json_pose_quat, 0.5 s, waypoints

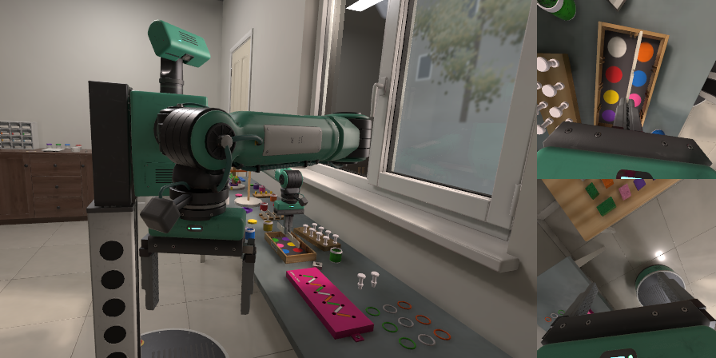R 79 -683 262, 1 -1 -100, -95 32 -1, 110. L 490 -4 75, 0 0 -100, -100 -1 0, 2. Base. Camera 42 -1041 494, 32 93 -19, 95 -31 6
{"right": {"position": [0.079, -0.683, 0.262], "rotation": [0.001, -0.584, 0.812, -0.004], "gripper": 0.110}, "left": {"position": [0.490, -0.004, 0.075], "rotation": [0.002, -0.710, 0.704, 0.000], "gripper": 0.002}, "base": [0.000, 0.000, 0.000]}

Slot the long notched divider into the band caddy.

{"right": {"position": [0.079, -0.683, 0.263]}, "left": {"position": [0.489, -0.006, 0.064], "rotation": [0.001, -0.710, 0.704, -0.002], "gripper": 0.000}}
